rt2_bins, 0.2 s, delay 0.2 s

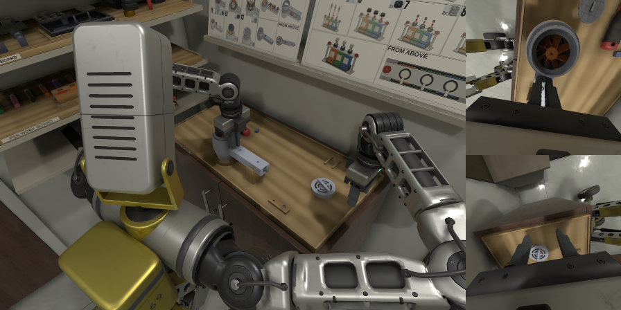R 401 -323 131, 0 0 -100, -97 24 0, 50. L 433 76 115, 0 0 -100, 97 -24 0, 8. Base. Camera -110 -346 683, 58 47 -67, 56 -82 -9

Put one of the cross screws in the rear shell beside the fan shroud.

0 128 128 128 128 128 128 140 128 128 128 128 128 128 243 128 128 128
